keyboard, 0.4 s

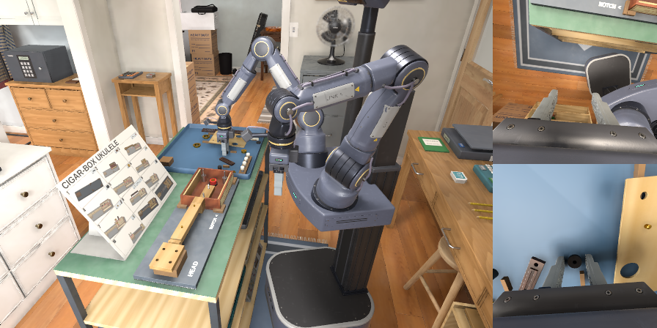R -113 740 1374, 0 100 0, 21 0 98, 35. L 81 490 719, 0 100 0, 16 0 99, 58. Base. Camera 1606, -1 51 86, 100 2 0

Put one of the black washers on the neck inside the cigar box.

R> x35
